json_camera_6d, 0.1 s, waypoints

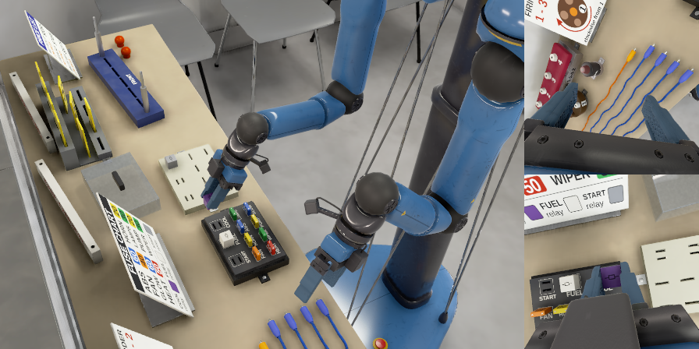R -128 61 1471, -48 75 46, -44 -66 61, 27. L 105 212 1129, -43 80 43, 57 -13 81, 94. Base. Camera 1216, 1 -69 -72
{"right": {"position": [-0.128, 0.061, 1.471], "rotation": [-0.764, -0.089, -0.639, -0.437, -0.658, 0.614], "gripper": 0.027}, "left": {"position": [0.105, 0.212, 1.129], "rotation": [-0.703, -0.588, 0.400, 0.570, -0.130, 0.812], "gripper": 0.094}, "base": [0.000, 0.000, 0.000]}

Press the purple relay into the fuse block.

{"right": {"position": [-0.118, 0.077, 1.466], "rotation": [-0.760, -0.094, -0.643, -0.441, -0.653, 0.617], "gripper": 0.020}, "left": {"position": [0.105, 0.212, 1.129], "rotation": [-0.703, -0.588, 0.399, 0.569, -0.130, 0.812], "gripper": 0.094}, "base": [0.000, 0.000, 0.000]}
